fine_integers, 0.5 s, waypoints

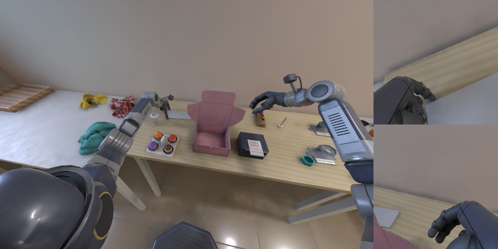R 664 -133 215, -8 57 -82, 99 13 0, 26, tips 15 26 124, 23 67 125, 6 67 125, -10 40 66, -21 39 59. L 727 362 14, 6 -21 -97, -96 -29 0, 56, tips 15 2 124, 16 -94 125, 7 -44 74, -10 -41 66, -21 -39 59. Base. Camera 113 26 578, 68 22 -70, 31 -95 0
66425,-13295,21486,-17298,-19780,-5399,2559,1513,2623,12402,2329,6685,12518,597,6678,12490,-1003,3989,6635,-2141,3911,5919,72680,36250,1352,24019,-17882,2694,5636,1525,238,12446,1551,-9445,12524,651,-4352,7373,-960,-4065,6552,-2139,-3918,5932,0,0,0

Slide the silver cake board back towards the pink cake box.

66427,-13287,21478,-17295,-19770,-5395,2588,1528,2609,12403,2328,6705,12523,597,6618,12495,-1026,4015,6628,-2088,3911,5983,72571,34964,1323,23999,-17865,2747,3879,1520,-1369,12569,1542,-8056,12655,652,-4359,6856,-957,-4065,6076,-2011,-3969,5508,0,1,2
